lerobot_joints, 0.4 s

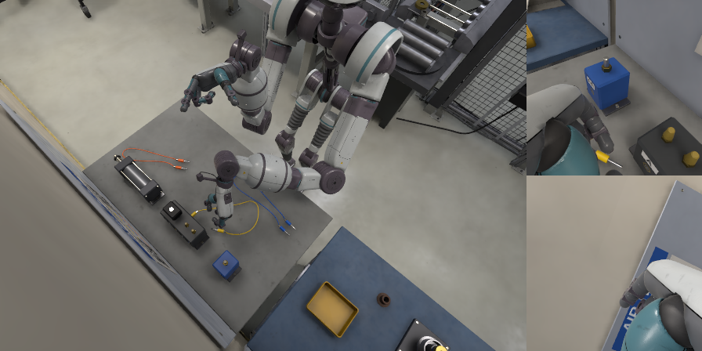R joints 55 -13 -12 135 -7 -83 97, 672 -9 1445, 67 73 10, 74 -66 -11, 85, tips 21 -14 152, 22 129 153, 8 55 93. L joints 61 16 -41 94 8 -105 119, 817 74 958, 37 -34 -87, -28 -93 24, 11, tips 24 -36 133, 26 -81 135, 9 -54 92. Torso joints 516. Base. Camera 996 446 2110, -35 -26 -90, -67 74 5
{"right_j1.pos": 55.4, "right_j2.pos": -12.6, "right_j3.pos": -12.4, "right_j4.pos": 134.8, "right_j5.pos": -6.7, "right_j6.pos": -82.8, "right_j7.pos": 97.0, "right_grip.pos": 72, "right_thumb_x.pos": 21.4, "right_thumb_y.pos": -13.9, "right_thumb_z.pos": 151.8, "right_index_x.pos": 21.7, "right_index_y.pos": 129.3, "right_index_z.pos": 152.5, "right_middle_x.pos": 8.4, "right_middle_y.pos": 54.7, "right_middle_z.pos": 93.4, "left_j1.pos": 61.1, "left_j2.pos": 16.4, "left_j3.pos": -41.4, "left_j4.pos": 94.0, "left_j5.pos": 8.4, "left_j6.pos": -104.8, "left_j7.pos": 119.5, "left_grip.pos": 10, "left_thumb_x.pos": 23.7, "left_thumb_y.pos": -35.7, "left_thumb_z.pos": 133.2, "left_index_x.pos": 25.8, "left_index_y.pos": -81.1, "left_index_z.pos": 135.1, "left_middle_x.pos": 8.6, "left_middle_y.pos": -54.0, "left_middle_z.pos": 92.3, "t1.pos": 515.6, "forward.pos": 0.0, "left.pos": 0.0, "turn_left.pos": 0.0}

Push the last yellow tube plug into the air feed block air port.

{"right_j1.pos": 55.7, "right_j2.pos": -12.6, "right_j3.pos": -12.4, "right_j4.pos": 134.8, "right_j5.pos": -6.9, "right_j6.pos": -83.0, "right_j7.pos": 97.0, "right_grip.pos": 72, "right_thumb_x.pos": 21.2, "right_thumb_y.pos": -13.5, "right_thumb_z.pos": 151.9, "right_index_x.pos": 22.0, "right_index_y.pos": 129.5, "right_index_z.pos": 152.5, "right_middle_x.pos": 8.8, "right_middle_y.pos": 54.7, "right_middle_z.pos": 93.8, "left_j1.pos": 57.7, "left_j2.pos": 26.3, "left_j3.pos": -41.3, "left_j4.pos": 102.3, "left_j5.pos": 12.3, "left_j6.pos": -94.0, "left_j7.pos": 106.8, "left_grip.pos": 9, "left_thumb_x.pos": 23.8, "left_thumb_y.pos": -35.8, "left_thumb_z.pos": 133.3, "left_index_x.pos": 25.7, "left_index_y.pos": -81.7, "left_index_z.pos": 135.1, "left_middle_x.pos": 8.6, "left_middle_y.pos": -54.0, "left_middle_z.pos": 92.5, "t1.pos": 514.9, "forward.pos": -0.1, "left.pos": 0.0, "turn_left.pos": 0.0}
